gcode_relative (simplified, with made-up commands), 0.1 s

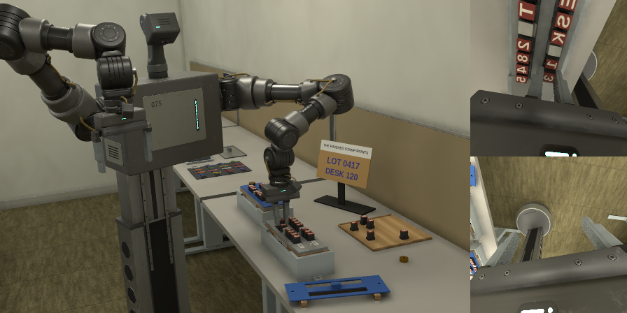R 421 -319 429, 0 0 -100, 0 -100 0, 110. L 368 209 111, 0 0 -100, -35 -94 0, 18. Base. Camera 1559 -852 750, -77 58 -26, 61 79 -6

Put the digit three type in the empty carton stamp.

T2 G91 G1 X-0.5 Y-0.5 Z-4.0 A0.0 B0.0 C0.0 S10.4
